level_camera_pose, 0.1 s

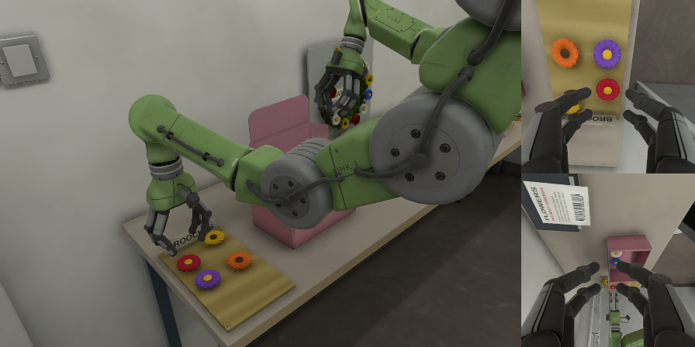R 161 299 947, -37 88 -31, 64 0 -77, 23, tips 18 -19 146, 18 20 146, -18 20 146, -18 -20 146. L -196 444 615, 1 100 0, -77 1 -64, 48, tips 18 32 147, 18 -32 147, -18 -32 147, -18 32 147. Base. Camera 516, -4 45 89, 100 8 0
R540575487463588469564500423023t500500500i500500500m500500500r500500500 L451611404501600500423501436048t500500500i500500500m500500500r500500500 B500500500

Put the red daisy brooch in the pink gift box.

R540575487463587469564500423023 L451612404500600500423500436049r500501500
